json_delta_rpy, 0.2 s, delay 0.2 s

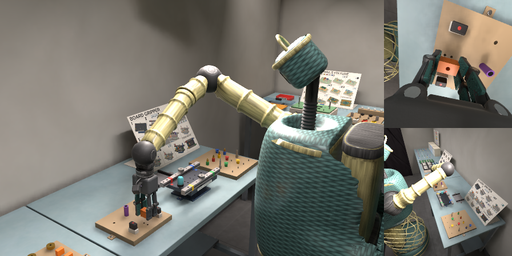R 538 243 51, 0 0 -100, 100 -4 0, 39. Base. Camera -265 1153 783, 52 -79 -32, -83 -55 0

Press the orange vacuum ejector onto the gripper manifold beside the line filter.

{"arm": {"position": {"x": 2.9, "y": -41.2, "z": 20.6}, "grip": 0.00}}
